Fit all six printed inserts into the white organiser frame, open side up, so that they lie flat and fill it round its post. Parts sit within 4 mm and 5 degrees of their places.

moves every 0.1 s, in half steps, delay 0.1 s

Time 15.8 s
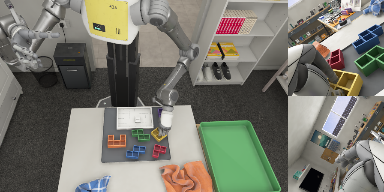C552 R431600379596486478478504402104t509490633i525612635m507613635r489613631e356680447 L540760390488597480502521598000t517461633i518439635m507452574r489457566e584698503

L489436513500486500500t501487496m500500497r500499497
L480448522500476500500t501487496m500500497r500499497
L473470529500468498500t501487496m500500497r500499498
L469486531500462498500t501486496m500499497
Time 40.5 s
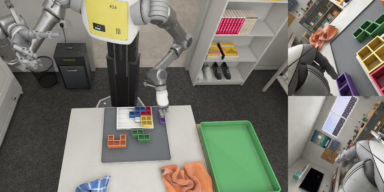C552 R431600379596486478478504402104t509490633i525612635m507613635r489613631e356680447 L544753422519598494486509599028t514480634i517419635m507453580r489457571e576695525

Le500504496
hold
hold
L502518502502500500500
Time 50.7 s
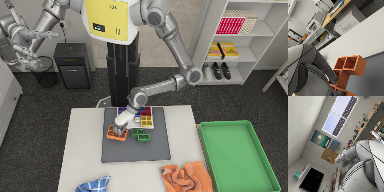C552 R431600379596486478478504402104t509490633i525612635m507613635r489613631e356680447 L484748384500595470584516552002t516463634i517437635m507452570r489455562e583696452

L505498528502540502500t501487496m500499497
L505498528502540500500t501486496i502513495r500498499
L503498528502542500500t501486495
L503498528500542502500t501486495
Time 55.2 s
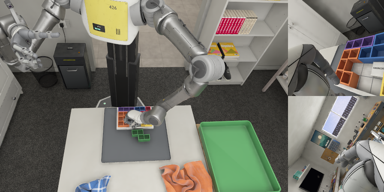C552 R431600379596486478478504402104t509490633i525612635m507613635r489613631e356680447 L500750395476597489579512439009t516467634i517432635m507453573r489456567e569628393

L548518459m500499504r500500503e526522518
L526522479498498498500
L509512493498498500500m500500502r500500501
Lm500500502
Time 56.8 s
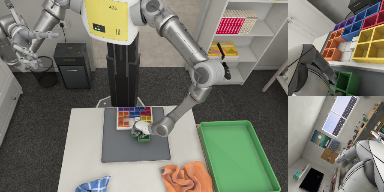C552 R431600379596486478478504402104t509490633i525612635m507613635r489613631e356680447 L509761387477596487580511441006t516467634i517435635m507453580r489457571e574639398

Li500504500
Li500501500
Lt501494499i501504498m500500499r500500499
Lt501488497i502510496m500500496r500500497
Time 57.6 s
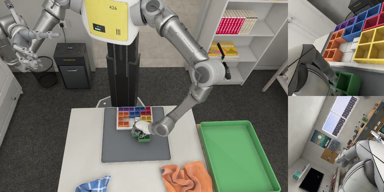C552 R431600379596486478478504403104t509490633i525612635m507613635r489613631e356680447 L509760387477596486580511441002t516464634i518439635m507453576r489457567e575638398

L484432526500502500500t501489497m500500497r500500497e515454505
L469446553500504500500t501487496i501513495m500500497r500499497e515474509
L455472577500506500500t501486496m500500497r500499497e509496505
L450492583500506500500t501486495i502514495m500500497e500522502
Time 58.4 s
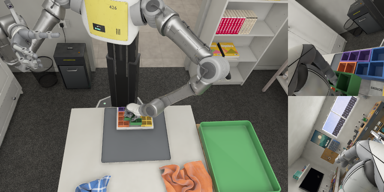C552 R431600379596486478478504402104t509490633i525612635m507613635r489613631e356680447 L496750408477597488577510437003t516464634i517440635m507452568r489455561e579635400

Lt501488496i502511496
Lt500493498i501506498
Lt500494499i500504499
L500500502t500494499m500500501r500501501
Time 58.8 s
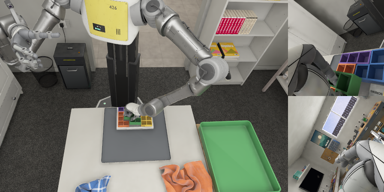C552 R431600379596486478478504402104t509490633i525612635m507613635r489613631e356680447 L495751409477597488577511437004t516465634i517439635m507451568r489453560e579637400

L498506502498498498500
L496514504499496494500t500494498i501506498
L496518504499496494500
L498518502
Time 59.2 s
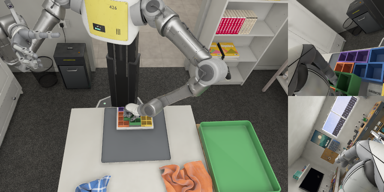C552 R431600379596486478478504402104t509490633i525612635m507613635r489613631e356680447 L495753410480597488578508438004t516465634i517439635m507451568r489454561e578638400

L500522502
L500524502
L500524504i501505499m500500501
L500520502t500495499i500503499
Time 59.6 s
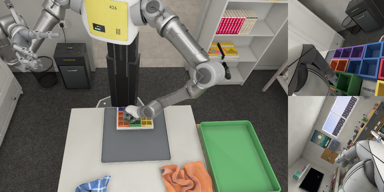C552 R431600379596486478478504403104t509490633i525612635m507613635r489613631e356680447 L495759409480597487578508438004t516465634i518439635m507451569r489454561e577644401

L498512504t500498500i500501500m499500500
L498504502t500501500i500500499m500500499
hold
Lt500501500i500499500
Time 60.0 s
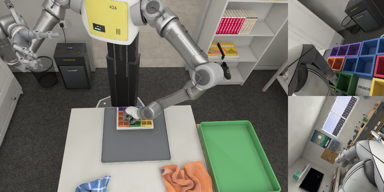C552 R431600379596486478478504402104t509490633i525612635m507613635r489613631e356680447 L495761410480597487578508439005t516466634i517438635m507451568r489454561e577645401

Lt500501500i500499500
L500500502t500502500i500498500
Lt500502500i500498500
hold
L498496502t500499500i499497500m500500502r500501502
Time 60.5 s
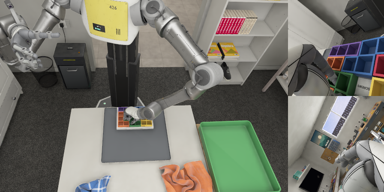C552 R431600379596486478478504402104t509490633i525612635m507613635r489613631e356680447 L495761409480597487578508439009t515469634i517436635m507451568r489454561e577646401

L498486502i499496500m500499504r500501505
L500470504i499496500m499501507r500501506
L509446513502498502500t499504500i499494501m499501504r500501506
L523428530504494504500t499507500i500492501m500503505r500501505
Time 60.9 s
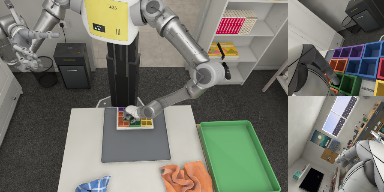C552 R431600379596486478478504402104t509490633i525612635m507613635r489613631e356680447 L496755410480597487579508439011t515468634i516431635m507452574r489456568e579641401

L541426548509490507500t499510500i500490500m500501504
L557436565513488509500t498510500i500489500m500501504
L566448576515486511500t498511500i499489500
L568458580515484513500t498511500i500489500m500499502r500500501
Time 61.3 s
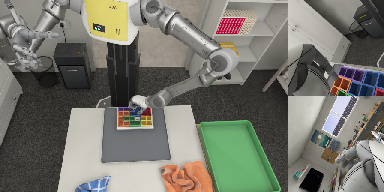C552 R431600379596486478478504402104t509490633i525612635m507613635r489613631e356680447 L506741422475597493583517447029t513481634i516417636m507454579r489456571e594631414

L570464582515484513500t498511500i500489500
L570468584515484513500t498511500i500489500
L568470582515484513500t498510500i500490500
L566474578513486513500t498510500i500490500
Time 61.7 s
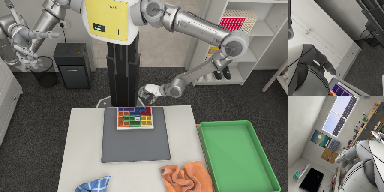C552 R431600379596486478478504402104t509490633i525612635m507613635r489613631e356680447 L521734439467594499586530460051t511495634i516403636m507453580r489456572e608624434

L552482561511490511500t498510500i500490500
L534488541507492507500t498510499i500490499
L516494521504496504500t499508499i500493499
hold
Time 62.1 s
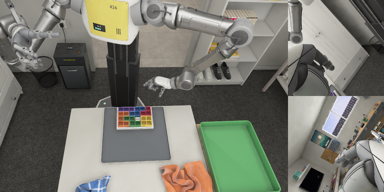C552 R431600379596486478478504402104t509490633i525612635m507613635r489613631e356680447 L529731448461592502587537467069t509507634i516390635m507453580r489456572e611620442

hold
L498500504
hold
hold
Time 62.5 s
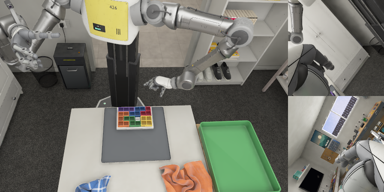C552 R431600379596486478478504402104t509490633i525612635m507613635r489613631e356680447 L529731448461592502587537467072t509510633i516390635m507453580r489456572e612619442

hold
L498498502
hold
hold
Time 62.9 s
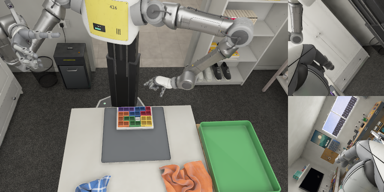C552 R431600379596486478478504402104t509490633i525612635m507613635r489613631e356680447 L529731449461592502587537467072t509510633i516390635m507453580r489456572e612619442

hold
hold
hold
hold
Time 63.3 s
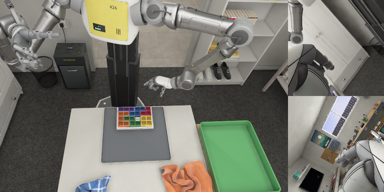C552 R431600379596486478478504402104t509490633i525612635m507613635r489613631e356680447 L529731449461592502587537467072t509510633i516390635m507453580r489456572e612619442

done
